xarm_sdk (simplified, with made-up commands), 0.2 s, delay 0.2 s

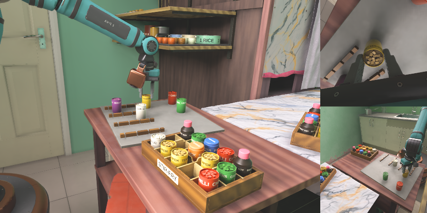R 755 52 69, 0 0 -100, 81 -59 0, 40. Camera 332 -891 347, 44 84 -31, 89 -46 2
arm.set_servo_cartesian([755.0, 52.1, 68.8, -179.8, 0.0, 53.8])
arm.set_gripper_position(307)

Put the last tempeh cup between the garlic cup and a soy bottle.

arm.set_servo_cartesian([751.2, 35.4, 137.0, -179.7, 0.1, 60.9])
arm.set_gripper_position(276)
